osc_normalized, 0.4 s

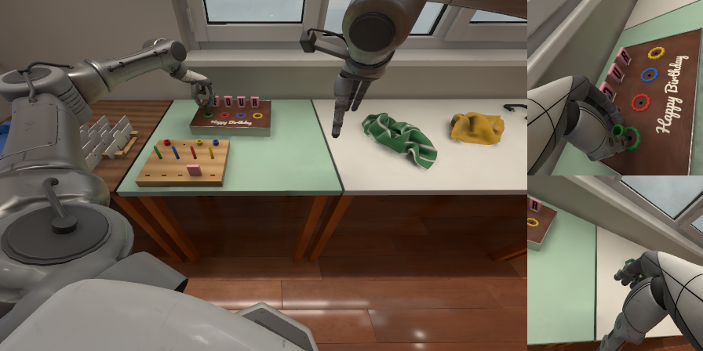R 559 54 247, 0 0 -100, 100 0 0, 104, tips 9 -10 133, 25 112 135, 7 113 135, -11 113 131. L 704 583 87, -1 0 -100, -93 36 0, 15, tips 16 -34 134, 26 -65 135, 6 -66 135, -12 -47 60. Base. Camera 127 37 485, 60 29 -74, 43 -90 0

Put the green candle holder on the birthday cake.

[0.000, 0.000, 0.000, 0.000, 0.000, 0.000, -1.00, 0.000, 0.000, 0.000, 0.000, 0.000, 0.000, 0.000, 0.000, 0.000, 0.000, 0.000, 0.000, -0.004, 0.002, -0.044, 0.003, -0.010, -0.001, 0.99, 0.000, 0.000, 0.000, 0.000, 0.000, 0.000, 0.000, 0.000, 0.000, 0.000, 0.000, 0.000, 0.000, 0.000, 0.000]
